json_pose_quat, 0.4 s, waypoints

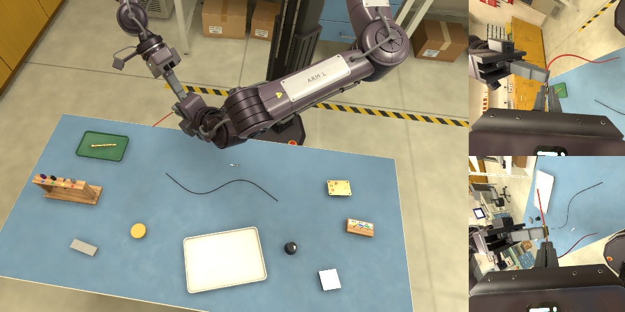R 521 205 297, -9 74 -66, -3 -67 -74, 1. L 548 226 289, 13 -86 -49, -19 47 -86, 6. Camera 719 678 895, -30 -38 -88, -81 59 2
{"right": {"position": [0.521, 0.205, 0.297], "rotation": [0.407, -0.912, -0.004, 0.046], "gripper": 0.001}, "left": {"position": [0.548, 0.226, 0.289], "rotation": [0.008, -0.114, 0.856, -0.504], "gripper": 0.006}}

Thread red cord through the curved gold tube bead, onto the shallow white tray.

{"right": {"position": [0.529, 0.208, 0.231], "rotation": [0.407, -0.912, -0.003, 0.045], "gripper": 0.000}, "left": {"position": [0.555, 0.230, 0.222], "rotation": [0.008, -0.115, 0.856, -0.504], "gripper": 0.005}}
